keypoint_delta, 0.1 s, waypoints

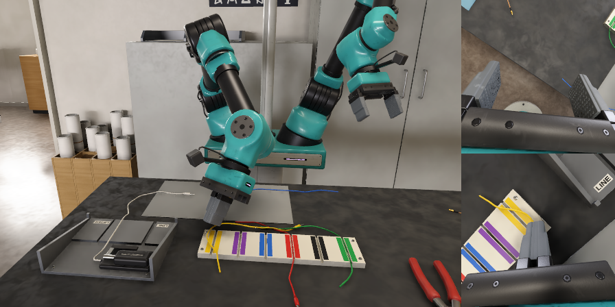R -33 354 606, -37 82 -43, -75 1 66, 0. L 375 193 848, 21 79 -57, -94 0 -34, 94. Camera 395, 0 34 94, 100 0 0

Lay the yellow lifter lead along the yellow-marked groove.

R457500528523500486519500480 L501500501498500499498500497
